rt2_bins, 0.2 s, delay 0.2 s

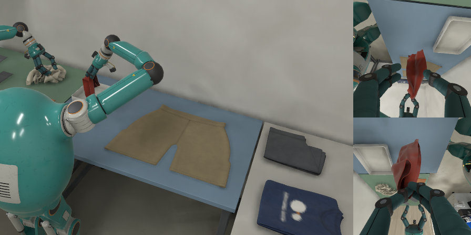R 430 -96 1129, 6 51 -86, -100 8 -2, 0, tips 0 -6 147, 12 0 146, -12 6 149. L 450 127 1099, -8 -64 -77, 100 -9 -3, 45, tips 0 32 145, 12 -30 147, -12 -31 147. Base. Camera -1027 -789 2093, 79 14 -60, 23 -97 9

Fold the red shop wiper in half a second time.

0 128 126 130 110 130 130 255 128 128 128 128 128 128 128 128 128 128 128 128 128 128 128 164 128 128 128 128 128 128 128 128 128 128 128 128
